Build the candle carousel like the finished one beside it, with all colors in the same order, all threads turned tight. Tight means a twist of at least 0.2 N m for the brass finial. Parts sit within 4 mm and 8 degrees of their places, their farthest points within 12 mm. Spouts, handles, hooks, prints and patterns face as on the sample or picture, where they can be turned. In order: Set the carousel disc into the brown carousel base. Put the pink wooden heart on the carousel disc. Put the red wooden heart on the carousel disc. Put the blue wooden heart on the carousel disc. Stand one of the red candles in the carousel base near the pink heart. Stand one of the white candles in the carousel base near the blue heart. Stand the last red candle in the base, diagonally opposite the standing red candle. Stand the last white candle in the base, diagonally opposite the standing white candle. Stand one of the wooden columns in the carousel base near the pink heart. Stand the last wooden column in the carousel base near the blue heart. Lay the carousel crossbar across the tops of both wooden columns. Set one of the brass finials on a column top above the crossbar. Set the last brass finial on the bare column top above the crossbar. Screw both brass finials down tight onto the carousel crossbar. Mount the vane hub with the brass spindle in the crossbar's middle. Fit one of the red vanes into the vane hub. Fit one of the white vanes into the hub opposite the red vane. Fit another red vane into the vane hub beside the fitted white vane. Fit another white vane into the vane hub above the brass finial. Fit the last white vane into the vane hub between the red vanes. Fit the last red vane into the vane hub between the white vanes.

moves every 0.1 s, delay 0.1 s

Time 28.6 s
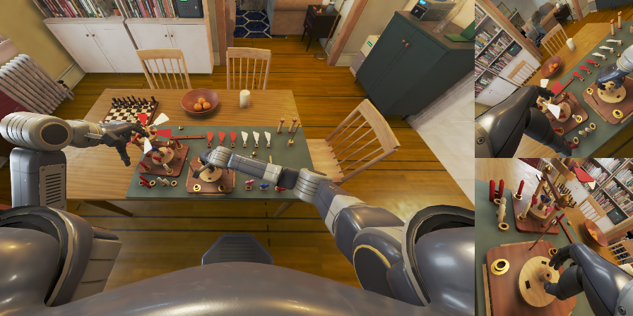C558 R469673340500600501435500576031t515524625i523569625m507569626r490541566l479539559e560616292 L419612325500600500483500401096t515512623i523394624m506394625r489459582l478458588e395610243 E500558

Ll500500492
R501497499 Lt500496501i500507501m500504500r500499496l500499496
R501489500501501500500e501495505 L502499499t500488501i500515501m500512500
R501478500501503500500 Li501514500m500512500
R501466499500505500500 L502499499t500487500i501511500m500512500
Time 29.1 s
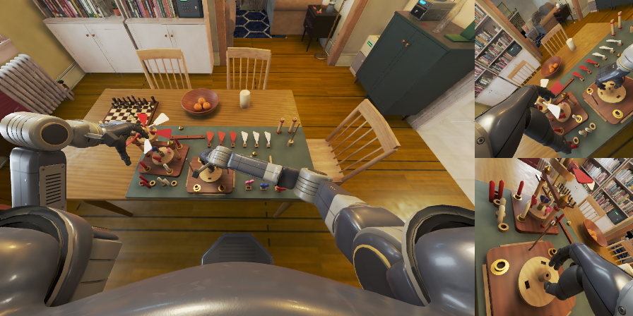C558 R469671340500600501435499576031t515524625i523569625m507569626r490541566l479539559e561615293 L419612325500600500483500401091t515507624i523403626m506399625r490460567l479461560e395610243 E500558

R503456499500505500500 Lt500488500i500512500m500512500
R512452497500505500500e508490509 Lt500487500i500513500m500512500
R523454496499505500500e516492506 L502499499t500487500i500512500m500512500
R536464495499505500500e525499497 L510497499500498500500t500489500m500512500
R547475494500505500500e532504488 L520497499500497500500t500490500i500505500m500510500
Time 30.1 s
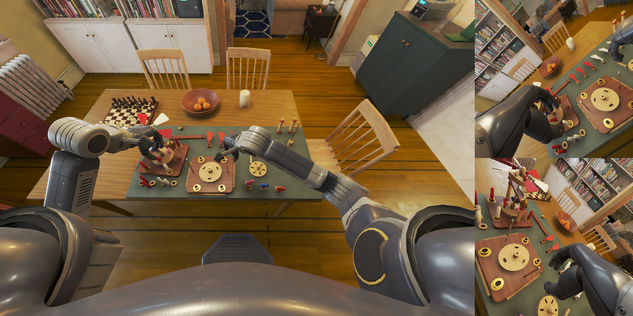C558 R501639336499600501451499587031t515524625i523569625m507569626r490541566l479539559e583615285 L436618325500600500491500400033t515478624i524430625m506429625r490459566l479461560e399614248 E500558

R554489493500505499500e528504468 L547528499500495500500t500501500i500498500m500499500
R554489492499505500500e525502468 L547528498501495500500r500500501l500500501
R554489492499505500500e523501467 L547528498501495500500
R554488493500505499500e521499468 L546528499500494500500
R553488493500505499500e518497468 L546528499500494500500
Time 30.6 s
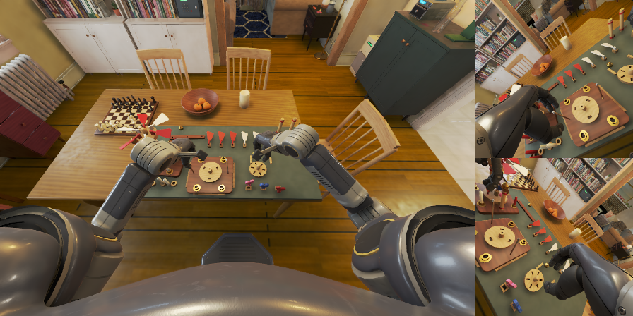C558 R530633332499600501460499592031t515524625i523569625m507569626r490541566l479539559e597618267 L461633325500600500501500400032t515476624i524429625m506430625r490460566l479461560e411623254 E500558

R553488493499505500500e516496469 L546528499500495500500
R553488492499505500500e514496470 L546528499500495500500
R553488492500505500500e513495472 L546529499500495500500
R552488493500505499500e511494474 L546528499501495500500
R551489493500505499500e510492477 L546528499501495500500
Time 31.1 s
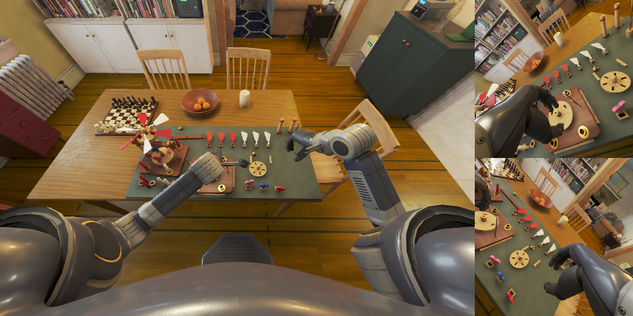C558 R559626329499600501469499595031t515524625i523569625m507569626r490541566l479539559e605616249 L487649325500600499511499401032t515476624i524429625m506430625r490460566l479461560e427628263 E500558

R548489493499506500500 L546529498501495499500
R541490494499506500500 L544529498500495499500
R533492495500505500500 L540528499500495499500
R524494496500504500500 L532526499500495499500e525493519
R516496497500504499500 L524524498501495500500e520494514
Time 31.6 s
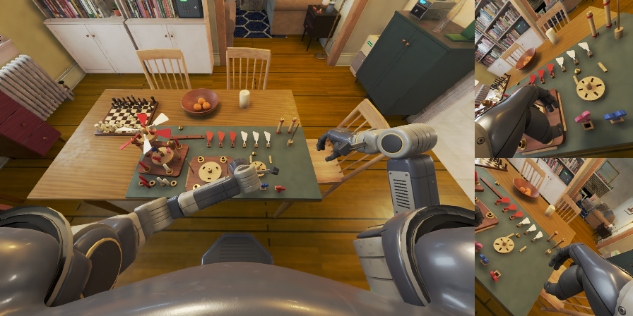C558 R583621326500600500479499598031t515524625i523569625m507569626r490541566l479539559e609613239 L510665325499600500521500402032t515476624i524429625m506430625r490460566l479461560e442628274 E500558

R507497498 L514520498501496500500
L506515498500497499500
L501507499500498499500
hold
hold
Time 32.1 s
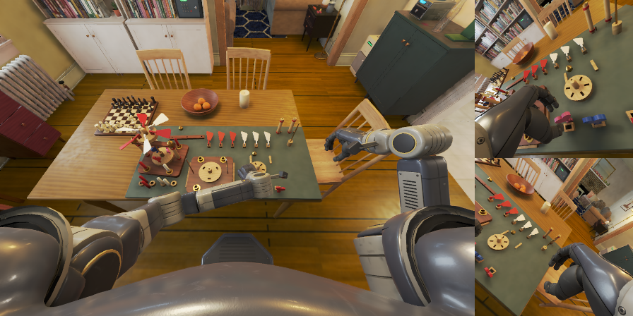C558 R588620325500600500482500598031t515524625i523569625m507569626r490541566l479539559e609612238 L518675324500600500528500404032t515476624i524429625m506430625r490460566l479461560e449626278 E500558

hold
hold
hold
R498499499
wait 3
L499504500500501500500t500496500i500504500m500504500
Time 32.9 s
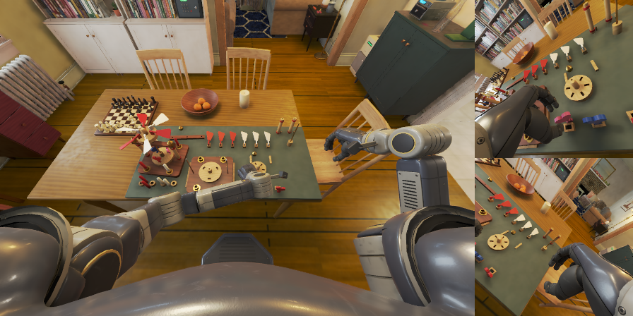C558 R588620325500600500482500598031t515524625i523569625m507569626r490541566l479539559e609612238 L518675325500600500528500404032t515476624i524429625m506430625r490460566l479461560e449626278 E500558

L498509501500502500500
L498515501500502500500t500496500i500504500m500504500
L499518500t500497500i500504500m500504500
L499515499t500497500i500504500m500504500
L499509499t500497500i500505500m500504500
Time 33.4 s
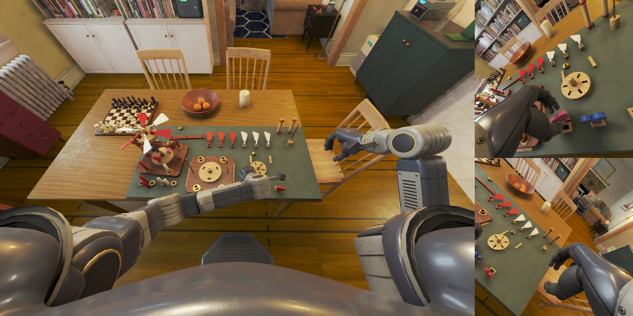C558 R588620325500600500482500598031t515524625i523569625m507569626r490541566l479539559e609612238 L518681325500600500526500403022t515472624i524434625m506435625r490460566l479461560e449627277 E500558

L499504499t500497500i500505500m500504500
Lt500497500i500505500m500504500
Lt500497500i500505500m500504500
Lt500497500i500505500m500504500
Lt499497500i500505500m500504500
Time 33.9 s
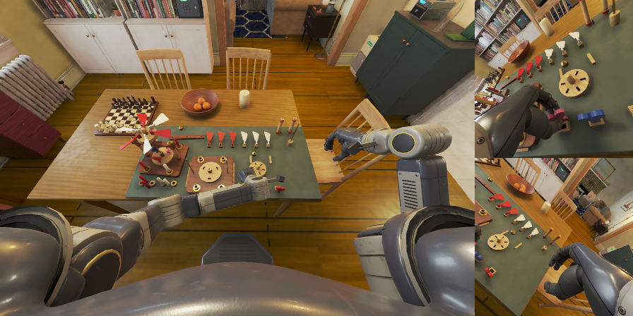C558 R588620325500600500482500598031t515524625i523569625m507569626r490541566l479539559e609612238 L518684325500600500526500403011t516467624i524442625m506442625r490460566l479461560e449627276 E500558

Lt499497500i500505500m500504500
Lt500501500i500502500m500502500
Lt501494498i499503498m500502498r500500499l500500499
Lt502486495i498505497m500505497r500500497l500500497
Lt502480493i498508496m500507496l501500497
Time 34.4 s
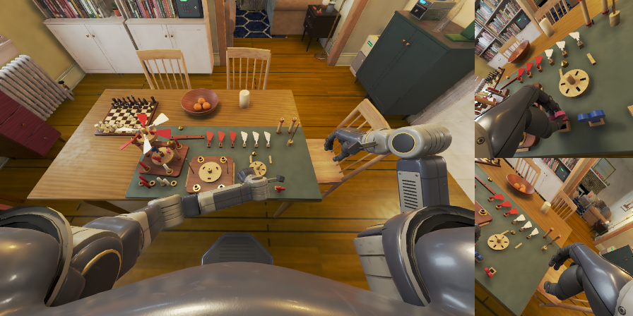C558 R588620325500600500482500598031t515524625i523569625m507569626r490541566l479539559e609612238 L518684325500600500526500403006t515467624i524447626m506445625r490460566l478461560e449627276 E500558

L499497499t502482494i498508497r500500497
L499494499i498509497r500500497l501499498
L499490499t502484494r500500497l500500498
L499488499r500500497l500500498
L500487500r500500497l500500498
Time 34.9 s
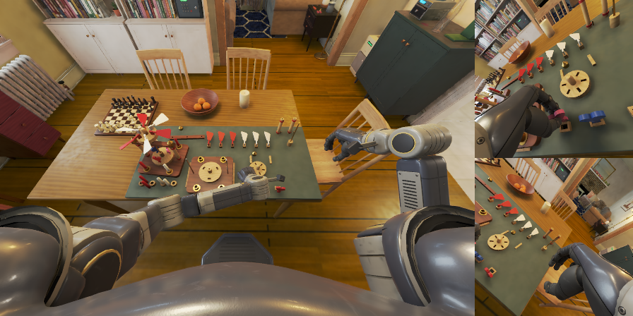C558 R588620325500600500482500598031t515524625i523569625m507569626r490541566l479539559e609612238 L518681325500600500526500403003t515464624i523446625m507445625r490460561l479460555e449627276 E500558

L499488500e498497505
L499492499r500499498l500499498
hold
hold
Lr499499499l500499499
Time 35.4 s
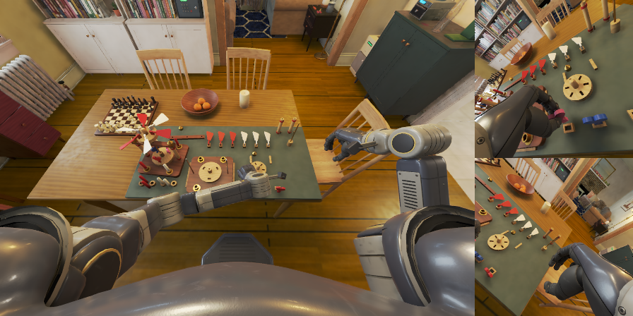C558 R588620325500600500482500598031t515524625i523569625m507569626r490541566l479539559e609612238 L518677325500600500526500403003t516464624i523446626m507445625r491459558l479459552e448626277 E500558

L499498500500501500500
L499492504500506499500
L499487510501512499500r500499499l500500499
L497486522501516500500
L497488533500517500500
L497490541500518499500e487487520
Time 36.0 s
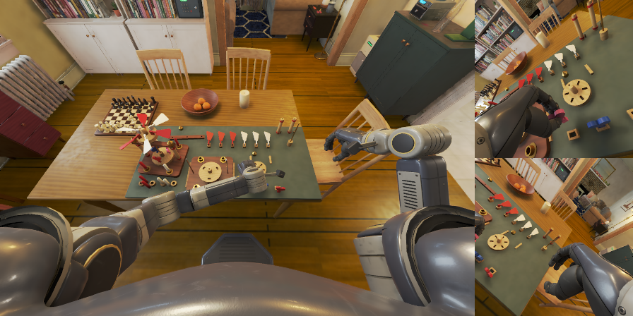C558 R587620325500600500482500598031t515524625i523569625m507569626r490541566l479539559e609612238 L517673331500600500511500401003t516464624i523446626m507445625r490458556l478458551e445626279 E500558

R499500499 L496493544500518499500e487484522
L494494545501518499500e489483521
L491493544501518499500
L482492538500518499500
L472491529500518499500
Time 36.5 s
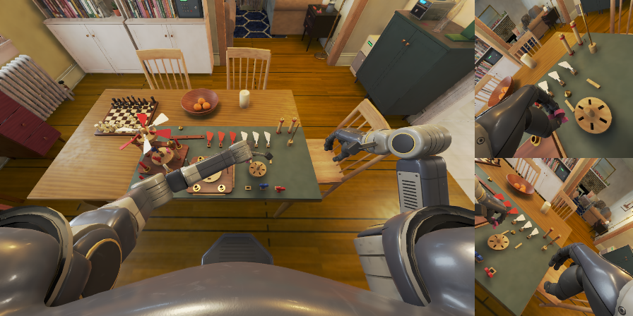C558 R587620325500600500482500598031t515524625i523569625m507569626r490541566l479539559e609612237 L515669354501600500477500403003t516464624i523446626m507445625r490458556l478458551e439617290 E500558

L462491511501518499500e466494495
L457492493501518499500e459498484
L458494480501518499500e459501476
L460495475500518499500
L462496474500519500500
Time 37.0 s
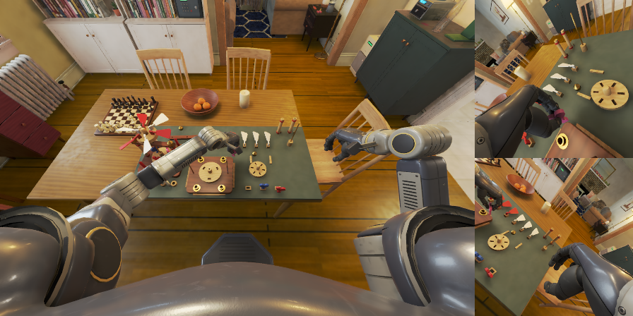C558 R588620325500600500482500598031t515524625i523569625m507569626r490541566l479539559e609612237 L496665358502600501446502416003t516464624i523446626m507445625r490458556l478458551e421614285 E500558

L464499475500519500500
L470504479500519500500
L476508483499518500500
L485511489499516500500
L493511495500512500500
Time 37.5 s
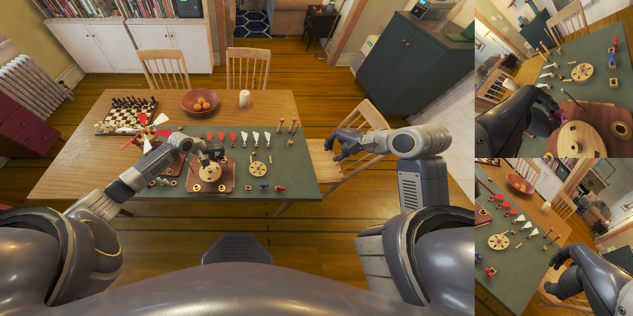C558 R588620325500600500482500598031t515524625i523569625m507569626r490541566l479539559e610612238 L479665347503600500421503439003t516464624i523446626m507445625r490458556l478458551e406613273 E500558

L498507498500507500500
hold
hold
hold
L497502499498500495500
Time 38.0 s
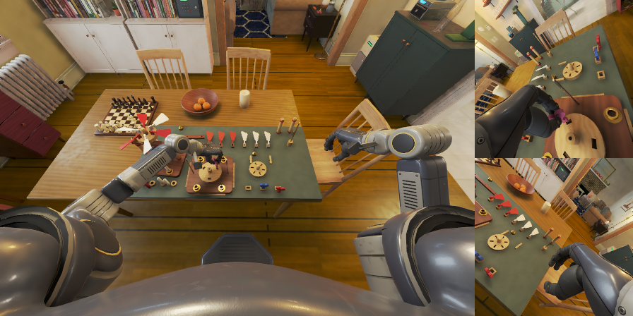C558 R588620325500600500482500598031t515524625i523569625m507569626r490541566l479539559e610612237 L477669345504600500414503449003t516464624i523446626m507445625r490458556l478458551e405612273 E500558

L494505500496500489500
L492506501496500486500e504507492
L492506501496500486500e505507493
L492506501496500486500e507508495
L494506500496500487500
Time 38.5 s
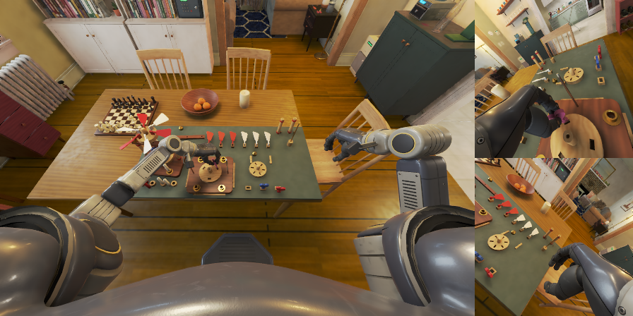C558 R588620325500600500482500598031t515524625i523569625m507569626r490541566l479539559e610612237 L475671346522597494416516448003t516464624i523446626m507445625r490458556l478458551e407615269 E500558

L497504500498500492500
L499504499499499497500
L498503500500496500500
L497501502500494501500
L498499502498495503500
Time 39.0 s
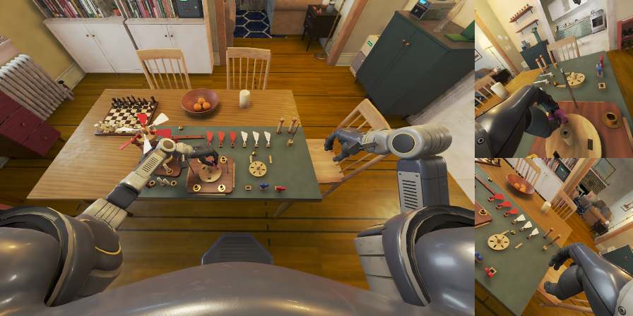C558 R588620325500600500482500598031t515524625i523569625m507569626r490541566l479539559e610612237 L474674346534594491420524446003t516464624i523446626m507445625r490458556l478458551e410618268 E500558

L500499501496497507500
L504500501496498512500
L508500501497499515500
L509501499502500517500e493483519
L509501496506501517500
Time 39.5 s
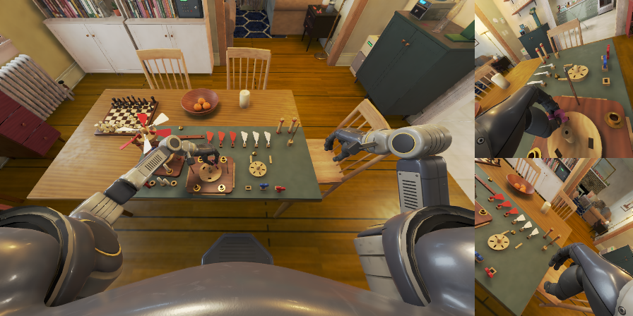C558 R588620325500600500482500598031t515524625i523569625m507569626r490541566l479539559e610612238 L475674347519597487420508440003t516464624i523446626m507445625r490458556l478458551e408614273 E500558

L507502493508503512500
L505504493508505506500
L501504495505504502500
hold
hold
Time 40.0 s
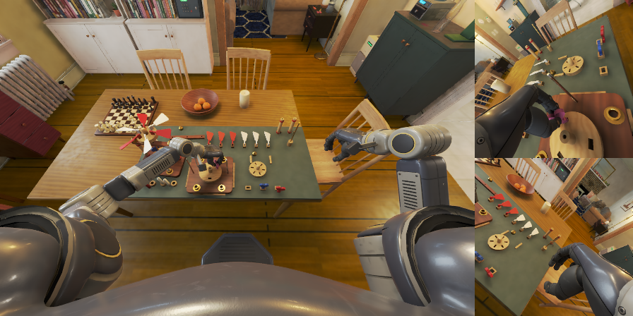C558 R588620325500600500482500598031t515524625i523569625m507569626r490541566l479539559e609612238 L477675346501600499417500445003t516463623i524446626m507445624r490458556l478458551e405611275 E500558

hold
L498505496501503498500t502482493i498511495m498509495r500499500
L498507495502505497500t502477490i497513494m498512494
L498507496501504498500
Lt503477490m500511495
